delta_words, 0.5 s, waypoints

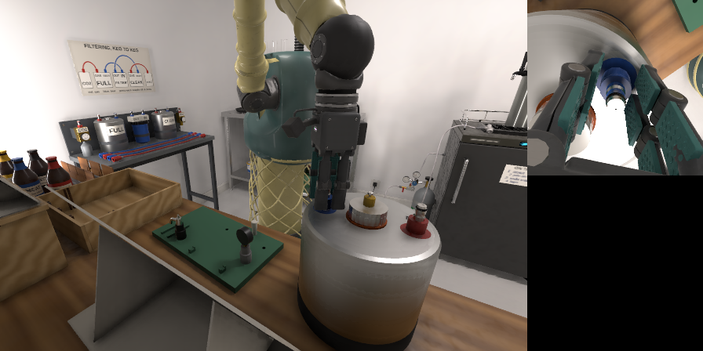R 111 194 385, 0 100 0, -2 0 100, 32. Camera 1219, 0 38 93, 100 1 0

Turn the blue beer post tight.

R right 0 ccw 47
